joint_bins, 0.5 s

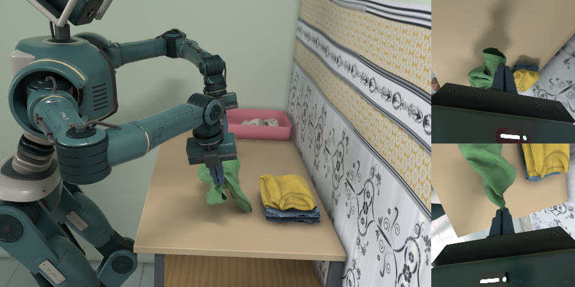R joints 87 68 -83 118 -89 72 -35, 439 -234 159, 24 29 -93, 97 -11 21, 3. L joints 99 35 -96 107 87 -71 -15, 476 73 161, 23 -20 -95, 97 6 22, 3. Torso joints 339. Base. Camera 344 -1238 646, 8 93 -37, 100 -6 6

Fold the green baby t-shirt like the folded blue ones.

133 128 134 134 128 130 134 0 133 147 134 142 129 127 121 13 128 128 128 128
